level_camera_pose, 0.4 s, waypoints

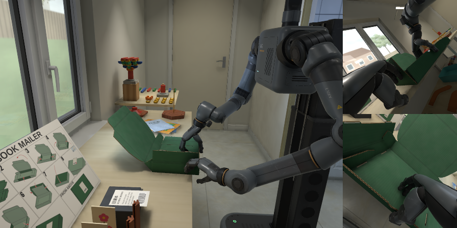R 115 514 1054, 24 97 -2, -97 24 2, 61, tips 17 8 124, 27 89 124, 6 82 124, -15 78 121. L 106 514 847, -51 72 47, 52 69 -50, 41, tips 17 -18 123, 26 -76 124, 6 -75 125, -15 -76 121. Base. Camera 1242, 0 29 96, 100 -1 0
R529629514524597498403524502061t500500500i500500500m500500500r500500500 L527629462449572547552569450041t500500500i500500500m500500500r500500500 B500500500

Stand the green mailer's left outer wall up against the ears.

R531632514529596499404529502046t500502500i499494501 L524621465466581548545559433042i500498501m500499500
